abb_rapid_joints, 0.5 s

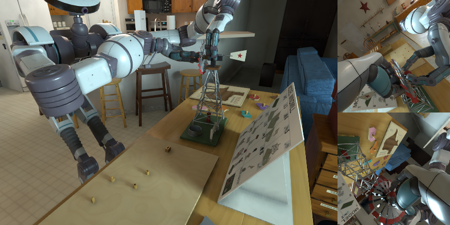R joints 119 18 -80 125 20 -62 -32, 659 250 330, 98 21 -2, -20 93 -32, 15, tips 20 36 153, 34 73 155, 8 69 154. L joints 126 58 -69 93 119 -81 -38, 724 261 339, 2 -6 -100, -21 97 -7, 21, tips 22 -36 153, 30 -77 155, 6 -78 154. Torso joints 345. Camera 1108 -537 491, -56 71 -44, 79 61 -2
T_ROB_R: MoveAbsJ [118.6,17.7,-80.0,124.5,20.2,-62.4,-32.1], vmax, fine, tool0;
T_ROB_R: g_MoveTo 14.9;
T_ROB_R: Set_thumb [20.4,35.9,153.0];
T_ROB_R: Set_index [33.9,73.1,154.6];
T_ROB_R: Set_middle [8.3,69.2,154.0];
T_ROB_L: MoveAbsJ [126.1,58.3,-69.1,93.4,119.0,-81.2,-38.3], vmax, fine, tool0;
T_ROB_L: g_MoveTo 20.8;
T_ROB_L: Set_thumb [22.1,-36.2,152.7];
T_ROB_L: Set_index [30.1,-77.1,154.7];
T_ROB_L: Set_middle [6.3,-77.6,154.4];
Set_torso [344.7];

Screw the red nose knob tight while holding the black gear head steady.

T_ROB_R: MoveAbsJ [105.2,19.2,-82.3,124.6,-29.7,-56.8,28.0], vmax, fine, tool0;
T_ROB_R: g_MoveTo 0.3;
T_ROB_R: Set_thumb [22.2,44.6,151.1];
T_ROB_R: Set_index [32.7,68.3,153.6];
T_ROB_R: Set_middle [8.2,67.1,153.0];
T_ROB_L: MoveAbsJ [126.1,58.3,-69.0,93.3,119.1,-81.3,-38.4], vmax, fine, tool0;
T_ROB_L: g_MoveTo 5.8;
T_ROB_L: Set_thumb [23.2,-52.0,148.1];
T_ROB_L: Set_index [29.7,-67.2,151.5];
T_ROB_L: Set_middle [5.8,-72.0,152.4];
